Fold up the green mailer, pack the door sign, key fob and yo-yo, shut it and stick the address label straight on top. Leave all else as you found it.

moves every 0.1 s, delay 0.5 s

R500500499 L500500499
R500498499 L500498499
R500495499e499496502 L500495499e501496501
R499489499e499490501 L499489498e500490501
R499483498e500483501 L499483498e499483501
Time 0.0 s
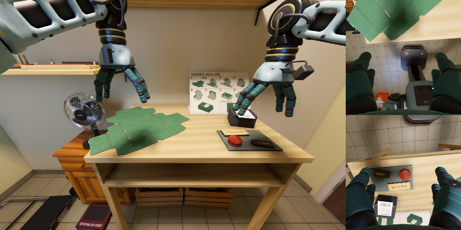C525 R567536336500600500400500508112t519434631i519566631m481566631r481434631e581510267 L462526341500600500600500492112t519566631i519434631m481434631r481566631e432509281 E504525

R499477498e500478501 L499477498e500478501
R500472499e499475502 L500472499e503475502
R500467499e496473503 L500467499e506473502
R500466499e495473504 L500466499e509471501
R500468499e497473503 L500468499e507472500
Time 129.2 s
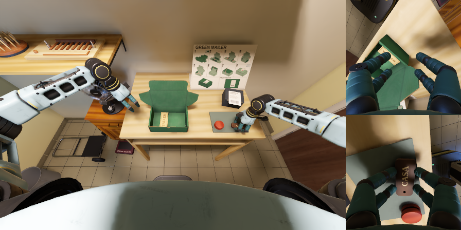C558 R599660332500600500476500403030t519481631i519527631m481526630r481479629e619569267 L445624343524597502432515571045t519530631i519470631m481470631r481531631e386567280 E500558

R408478510500556500500e471506544
R406486507500552500500e464510546
R406491505500549500500
R406494504500544500500
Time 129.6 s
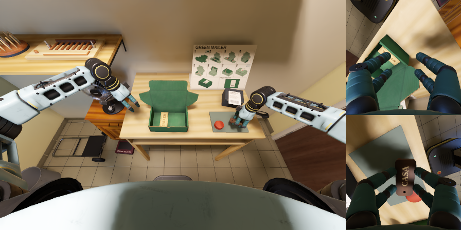C558 R586649335500600500445500416030t519481631i519527631m481526630r481479629e618567270 L445624343524597502432515571045t519530631i519470631m481470631r481531631e385567281 E500558

R407497503500538501500
R410498504501528501500
R414499504501518501500e438510533
R420501504e436507528
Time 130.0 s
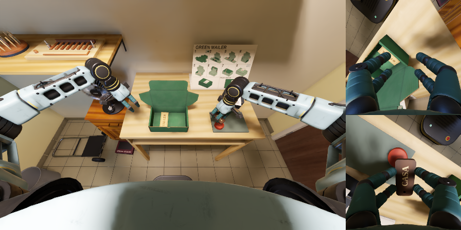C558 R556643338501600500407501462030t519481631i519527631m481526630r481479629e608570284 L445624343524597502432515571045t519530631i519470631m481470631r481531631e386567280 E500558

R425502505501504501500
R429503506
R433505508
R437506509
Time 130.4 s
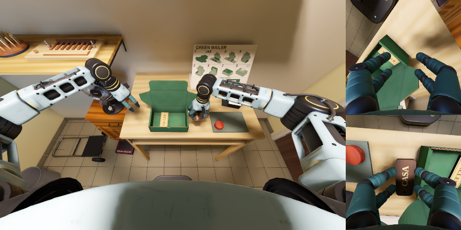C558 R526643339501600499400501497030t519481631i519527631m481526630r481479629e589575298 L446625343524597502432515571045t519530631i519470631m481470631r481531631e386567280 E500558

R443507509
R457506507
R473505504
R488503502
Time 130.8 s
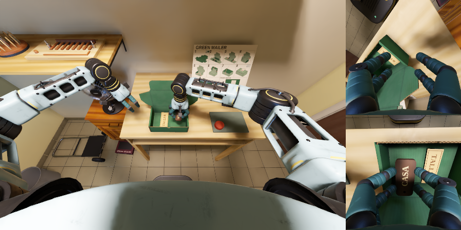C558 R502644342501600499400501501030t519481631i519527631m481526630r481479629e567577304 L446625343524597502432515571045t519530631i519470631m481470631r481531631e386567280 E500558

hold
hold
hold
hold
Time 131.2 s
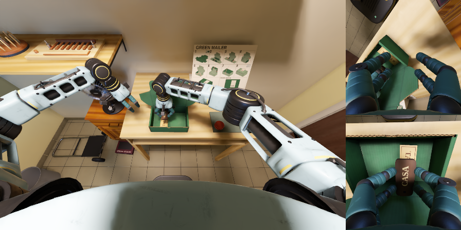C558 R486646344501600499400501501030t519481631i519527631m481526630r481479629e550577304 L446625343524597502432516571045t519530631i519470631m481470631r481531631e387567280 E500558

hold
hold
hold
R503499499t500514496
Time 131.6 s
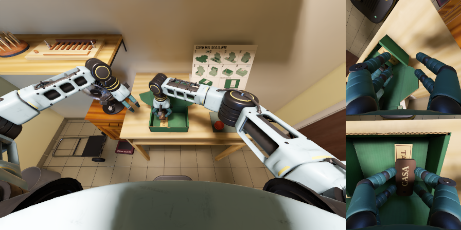C558 R484646345500600500400500501030t519481631i519527631m481526630r481479629e548578303 L446625343524597502432516571045t519530631i519470631m481470631r481531631e386567280 E500558

hold
R503499499
hold
hold
hold
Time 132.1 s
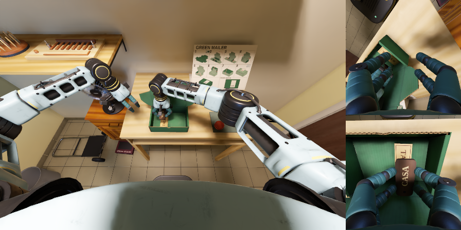C558 R485646345500600500400500501030t519481631i519527631m481526630r481479629e548578303 L446625343524597502432516571045t519530631i519470631m481470631r481531631e386567280 E500558

R502513500
R502527501
R502541501
R502546500
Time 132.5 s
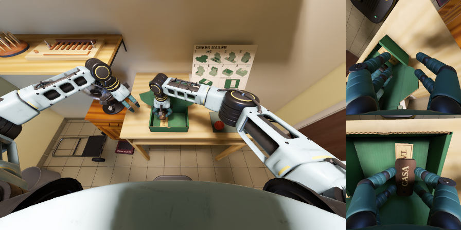C558 R485646345500600500400500501030t519481631i519527631m481526630r481479629e549578303 L446625343524597502432516571045t519530631i519470631m481470631r481531631e386567280 E500558

R501538499
R502526499
R502513499
hold
hold
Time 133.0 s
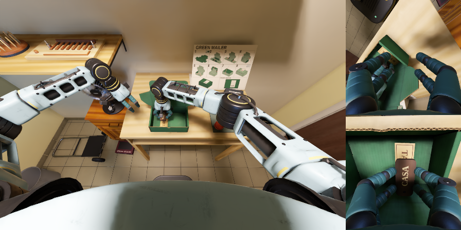C558 R485655345500600500400500501030t519481631i519527631m481526630r481479629e544582301 L446625343524597502432516571045t519530631i519470631m481470631r481531631e386567280 E500558

hold
hold
Rt500507498i500489498m500494499r500505499
Rt500501500i500501500m500500501r500501500
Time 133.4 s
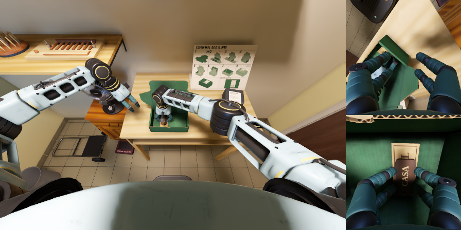C558 R486664346501600500400501501030t519481631i519527631m481526630r481479629e542585299 L446625343524597502432516571045t519530631i519470631m481470631r481531631e386567280 E500558

Rt500498500i500502500m500502500r500498500
Rt500496500i500504500m500504500r500496500
Rt500490500i500505500m500506500r500492501
Rt500490499m500506500
Rt500494500i500501500m500501501r500496502
Ri500497500m500498501r500498501
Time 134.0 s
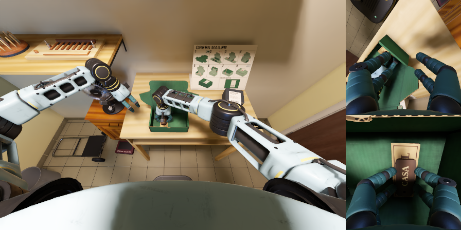C558 R486664346500600500400500501033t519480631i519529631m481527630r481478629e542585299 L446625343524597502432516571045t519530631i519470631m481470631r481531631e386567280 E500558

R501494498
R501484498e506491506
R502470498
R503458497
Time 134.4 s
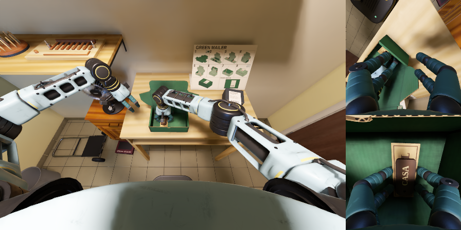C558 R486664346500600500400500501047t519471631i519533631m481533630r481472630e542585299 L446625343524597502432516571045t519530631i519470631m481470631r481531631e386567280 E500558

R509454494
R519457491
R537464488
R558472486
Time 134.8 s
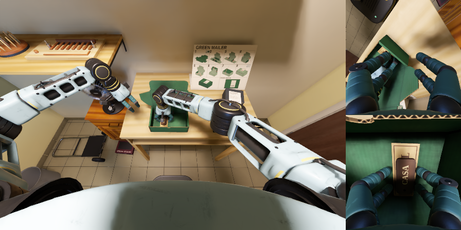C558 R486662345500600500400500501044t519470631i519530631m481530631r481471631e544583301 L446625343524597502432516571045t519530631i519470631m481470631r481531631e386567280 E500558

R577480486e578490495
R590487487e583489486
R598493489
R601497489
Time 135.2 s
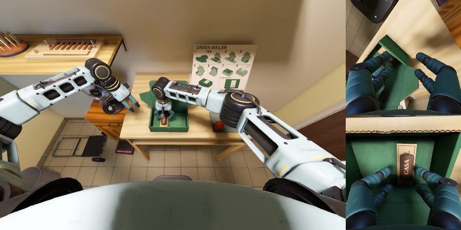C558 R489648344500600501400500501044t519470631i519530631m481530631r481471631e556578304 L446625343525597502432516571045t519530631i519470631m481470631r481531631e386567280 E500558

R599500490
R593503490
R584507491
R575512491
